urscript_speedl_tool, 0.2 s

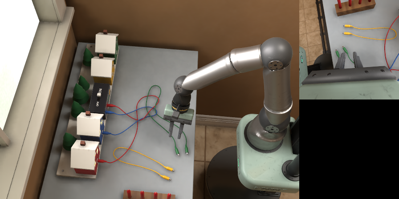R 101 1350 646, -12 87 -48, -97 -1 23, 25. Camera 1441, 0 86 51, 100 0 0

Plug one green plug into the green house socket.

speedl(in_tool([-0.004, -0.151, 0.091, 0.46, -0.01, -0.82]), a=5)
rq_move(197)
